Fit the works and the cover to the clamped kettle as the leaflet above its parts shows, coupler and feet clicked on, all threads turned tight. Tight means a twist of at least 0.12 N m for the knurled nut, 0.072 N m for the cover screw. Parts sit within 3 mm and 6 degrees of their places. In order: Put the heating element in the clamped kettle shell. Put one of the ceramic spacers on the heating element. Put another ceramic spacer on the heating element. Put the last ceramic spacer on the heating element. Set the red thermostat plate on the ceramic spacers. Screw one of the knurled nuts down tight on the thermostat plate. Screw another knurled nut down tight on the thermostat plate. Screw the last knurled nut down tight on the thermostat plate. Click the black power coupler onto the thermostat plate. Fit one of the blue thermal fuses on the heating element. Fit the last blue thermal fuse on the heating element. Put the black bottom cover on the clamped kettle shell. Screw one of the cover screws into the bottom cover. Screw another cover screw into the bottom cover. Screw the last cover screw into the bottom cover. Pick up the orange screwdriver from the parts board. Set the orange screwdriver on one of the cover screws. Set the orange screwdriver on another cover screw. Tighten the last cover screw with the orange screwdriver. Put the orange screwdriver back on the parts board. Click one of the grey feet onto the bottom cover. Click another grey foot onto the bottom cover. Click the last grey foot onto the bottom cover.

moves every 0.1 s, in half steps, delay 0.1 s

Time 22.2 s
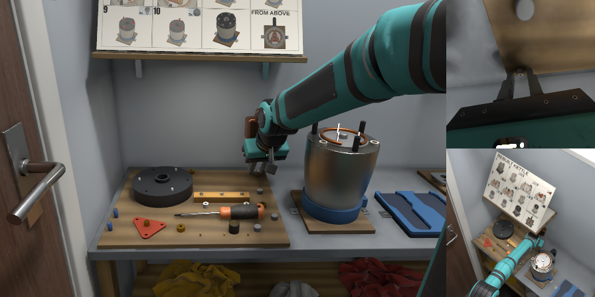C524 R530610453488587549403500477027

R500498498500500500482
hold
hold
hold
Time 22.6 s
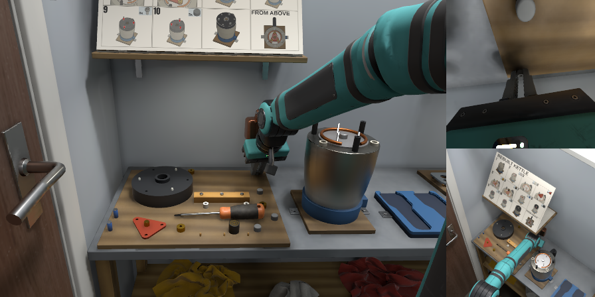C524 R530610453488587549403500477012

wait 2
R500490498
R501480496
R501464486500502498500
R501450471
R500436449500504498500
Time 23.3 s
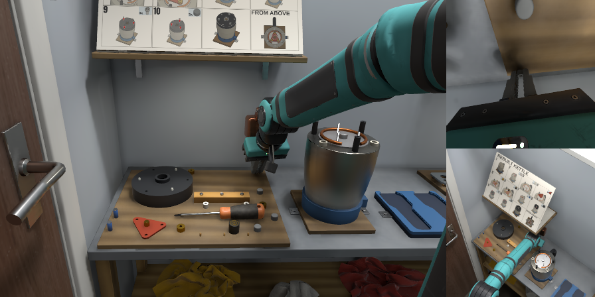C524 R530608453488587549403500477012

R501428426500506498500
R501426406500508498500
R505426395500508498500
R507428387500508498500
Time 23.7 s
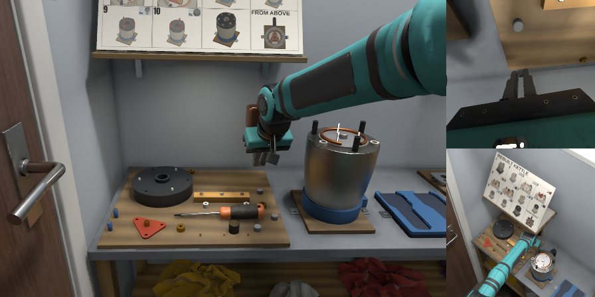C524 R530597443491587549402501480012

R512428386502508500500
R520426388502510500500
R528422393502510500500
R539416405500508502500
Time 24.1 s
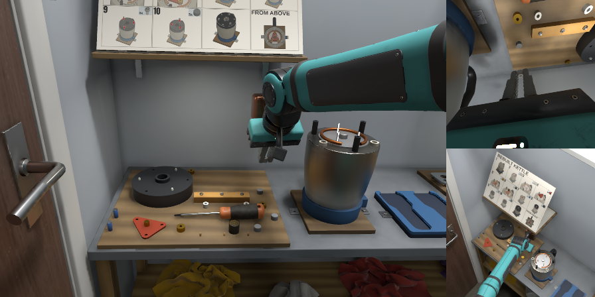C524 R532585424494586551401502485012

R547412420500506502500
R558408443500506502500
R567408462500508502500
R578416485
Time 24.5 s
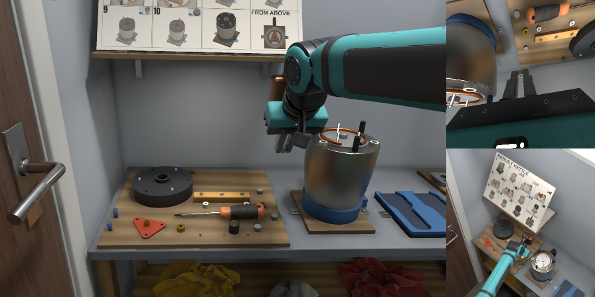C524 R539571410495586551401501489012

R588426501500506500500
R592440522500506500500
R595448538500508500500
R586460551498508500500
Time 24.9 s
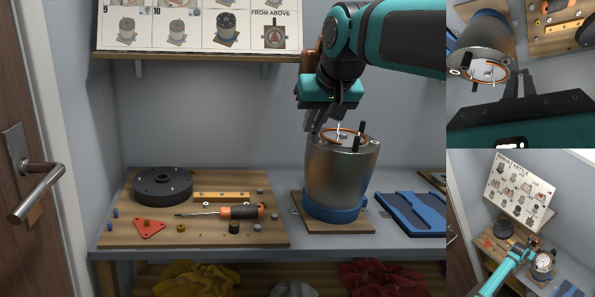C524 R553558409496586551400499492012

R578474555498508498500
R563494552
R548510540498504498500
R529520525
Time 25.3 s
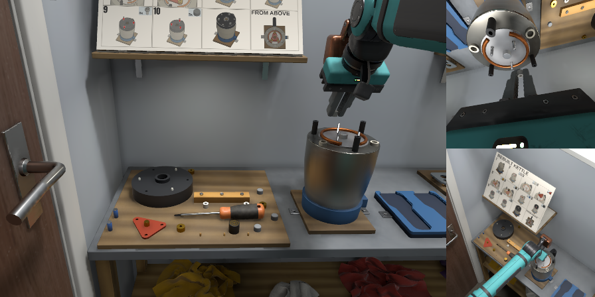C524 R567553417498586550400499496012

R514520510
R504514502
R500506498
hold
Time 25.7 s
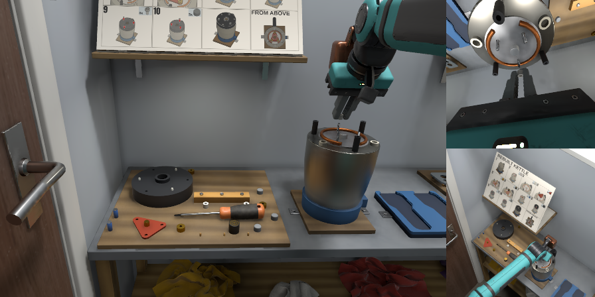C524 R570557421498587550400500497012

hold
hold
R500502498
R500504498
R500508498
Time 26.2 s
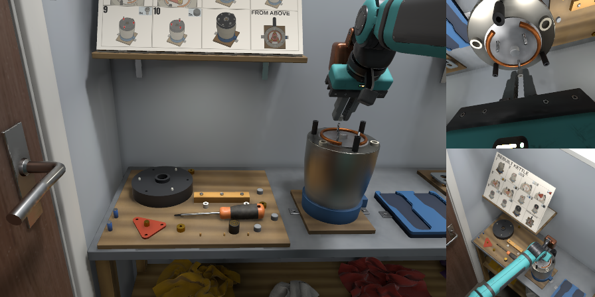C524 R570557421498587550400500497012

R500508498
R500510498
R500510498
hold
